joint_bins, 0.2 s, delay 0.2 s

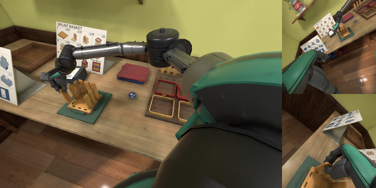R joints 87 32 -96 77 73 -43 22, 622 -73 146, 2 2 -100, 86 51 3, 3, tips 15 37 124, 24 54 126, 6 55 125, -10 42 56, -22 42 51. L joints -14 94 58 86 119 -103 -37, 361 457 487, 0 1 -100, -66 75 1, 96, tips 15 12 123, 21 -106 124, 4 -106 125, -13 -107 122, -28 -104 102. Torso joints 308. Base. Head -44 45. Camera 86 -57 564, 47 -49 -73, -69 -72 4

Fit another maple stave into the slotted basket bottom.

128 128 128 128 128 128 128 0 128 128 128 128 128 128 128 128 128 128 128 128 128 128 128 128 128 128 128 128 128 128 255 128 128 128 128 128 128 128 128 128 128 128 128 128 128 128 128 128 128 128 128 128
